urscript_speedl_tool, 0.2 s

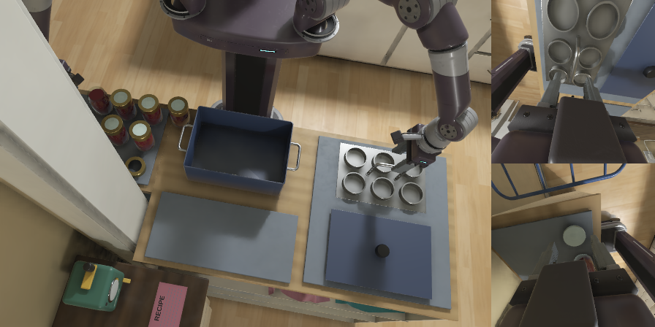R -491 1018 641, 1 100 0, 17 0 98, 66. L 456 942 418, -17 99 3, -17 1 -98, 46. Base. Camera 1080, 4 92 39, 100 -4 0

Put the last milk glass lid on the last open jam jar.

speedl(in_tool([0.004, 0.003, 0.031, 0.00, 0.00, 0.00]), a=5) # right
rq_move(76) # right
speedl(in_tool([0.000, 0.000, 0.000, 0.00, 0.00, 0.00]), a=5) # left
rq_move(131) # left
set_base([0.000, 0.000, 0.00])
